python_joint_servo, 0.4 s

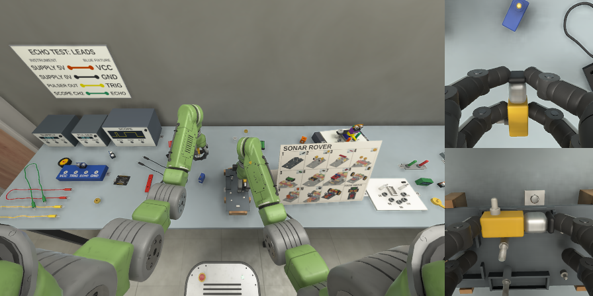R joints -14 -6 49 58 136 127 -32, 497 -93 856, -1 2 -100, -100 -1 1, 59, tips 18 -38 147, 18 37 148, -18 50 147, -18 -50 147. L joints -9 31 11 69 124 143 49, 600 118 922, 0 0 -100, -11 99 0, 10, tips 18 11 146, 18 -15 146, -18 -15 146, -18 14 146. Torso joints 763. Base. Head 0 52. Camera 109 0 1603, 62 0 -79, 0 -100 0
right.servo_j([-0.236, -0.113, 0.861, 1.021, 2.376, 2.212, -0.552])
right.gripper.move(0.059)
right.move_thumb(0.018, -0.038, 0.147)
right.move_index(0.018, 0.037, 0.148)
right.move_middle(-0.018, 0.050, 0.147)
right.move_ring(-0.018, -0.050, 0.147)
left.servo_j([-0.153, 0.538, 0.187, 1.200, 2.165, 2.489, 0.861])
left.gripper.move(0.010)
left.move_thumb(0.018, 0.011, 0.146)
left.move_index(0.018, -0.015, 0.146)
left.move_middle(-0.018, -0.015, 0.146)
left.move_ring(-0.018, 0.014, 0.146)
torso.move(0.763)
base.move(0.000, 0.000, 0.000)
head.move(0.000, 0.902)

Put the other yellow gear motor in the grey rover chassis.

right.servo_j([-0.235, -0.112, 0.859, 1.020, 2.377, 2.210, -0.551])
right.gripper.move(0.063)
right.move_thumb(0.018, -0.040, 0.147)
right.move_index(0.018, 0.039, 0.147)
right.move_middle(-0.018, 0.053, 0.147)
right.move_ring(-0.018, -0.053, 0.147)
left.servo_j([-0.153, 0.538, 0.187, 1.200, 2.165, 2.490, 0.860])
left.gripper.move(0.000)
left.move_thumb(0.018, -0.006, 0.138)
left.move_index(0.018, 0.009, 0.133)
left.move_middle(-0.018, 0.008, 0.135)
left.move_ring(-0.018, -0.008, 0.136)
